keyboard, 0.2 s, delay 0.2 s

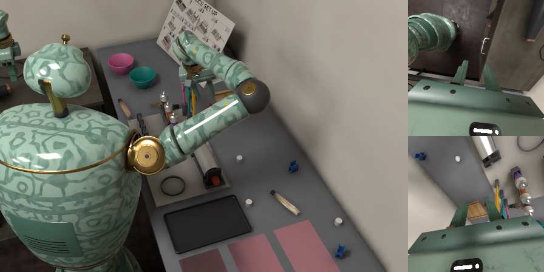R 8 923 1136, 27 96 10, -96 27 -1, 40. L -647 897 1205, 0 100 0, -31 0 95, 36. Base. Camera 1160, 0 70 71, 100 0 0

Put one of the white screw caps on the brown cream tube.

R> d24 f38 s16 k3 q9 j3
